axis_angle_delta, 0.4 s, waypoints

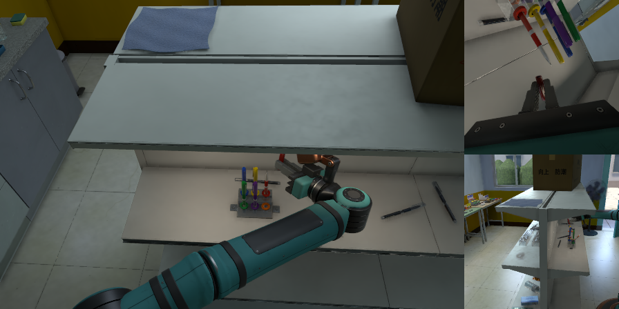R 637 -22 188, 29 94 -18, -88 33 33, 12. Base. Camera 69 -292 923, 53 41 -74, 58 -82 -4

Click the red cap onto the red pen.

position: -3.0 2.6 0.9; rotation: 0.17 -0.98 0.08 22.5; gripper: 0.0
base: 0.0 0.0 0.0
